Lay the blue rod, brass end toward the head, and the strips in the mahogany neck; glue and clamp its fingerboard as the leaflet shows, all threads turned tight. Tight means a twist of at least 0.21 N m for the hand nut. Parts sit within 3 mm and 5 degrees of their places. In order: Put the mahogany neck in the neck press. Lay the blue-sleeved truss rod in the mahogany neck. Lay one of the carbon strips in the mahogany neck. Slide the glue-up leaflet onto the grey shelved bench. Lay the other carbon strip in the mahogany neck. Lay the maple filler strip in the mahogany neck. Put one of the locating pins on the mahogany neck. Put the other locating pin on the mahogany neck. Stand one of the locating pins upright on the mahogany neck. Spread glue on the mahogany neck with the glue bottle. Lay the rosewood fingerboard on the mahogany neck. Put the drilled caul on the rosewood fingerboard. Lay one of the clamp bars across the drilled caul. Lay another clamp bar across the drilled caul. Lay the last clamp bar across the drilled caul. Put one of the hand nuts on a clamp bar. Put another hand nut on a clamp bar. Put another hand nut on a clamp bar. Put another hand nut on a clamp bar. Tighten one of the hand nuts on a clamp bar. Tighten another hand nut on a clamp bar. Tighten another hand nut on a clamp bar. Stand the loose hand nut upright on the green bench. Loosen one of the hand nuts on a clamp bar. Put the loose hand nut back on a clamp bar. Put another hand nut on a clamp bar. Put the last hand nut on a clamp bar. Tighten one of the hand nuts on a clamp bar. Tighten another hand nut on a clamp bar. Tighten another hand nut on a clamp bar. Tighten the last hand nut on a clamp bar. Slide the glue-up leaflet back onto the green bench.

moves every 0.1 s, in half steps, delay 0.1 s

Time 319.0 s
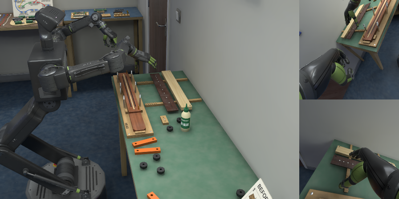C529 R495702719511593535599487501096t515488623i521604625m504606625r488607621l472602603e454659626 L432692775500600499408500540006t517468607i518438608m507456574r490460566l479461560e343673784

R634464396535518489500e517490406
R631460379538518489500e513492401
R625460361538518489500e503492391
R616458346538516489500e495494388
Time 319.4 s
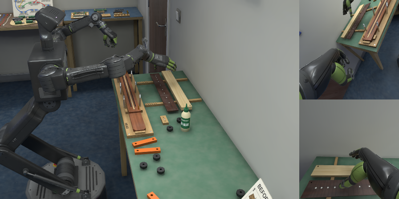C529 R525694696524579556597482484096t515488623i521604625m504606625r488607621l472602603e458657605 L432692775500600499408500540006t517468607i518438608m507456574r490460566l479461560e343674784

R601460332538514489500e489496389
R584462321538512489500e478498385
R564466316537510490500e471500389
R546472314535508494500e463504394
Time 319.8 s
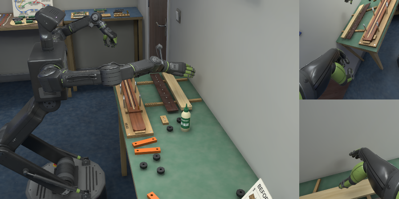C529 R547685661535559573593482469096t515488623i521604625m504606625r488607621l472602603e456656580 L432692775500600499408500540006t517468607i518438608m507456574r490460566l479461560e342673784

R528478314533506493500e457506400
R511482318532506494500 L498498499
R493492328530504498500
R479494338528502497500
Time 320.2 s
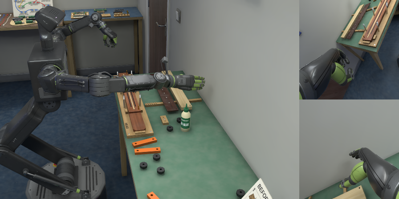C529 R553680622541538583591487461096t515488623i521604625m504606625r488607621l472602603e446657558 L432693775500600499408500540006t517468607i518438608m507456574r490460566l479461560e342674784

R469498350525502497500e443516429
R462502365524500499500
R458508383522498499500
R459508401519500500500
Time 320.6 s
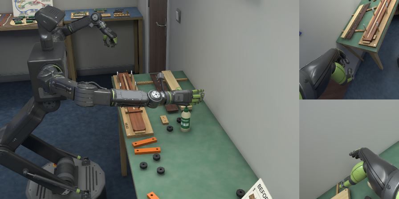C529 R547680591542521588591493459096t515488623i521604625m504606625r488607621l472602603e434660542 L432692775500600499408500540006t517468607i518438608m507456574r490460566l479461560e342673784

R461508419516500501500
R464506437513498501500
R471504453509498501500
R480502468507500500500
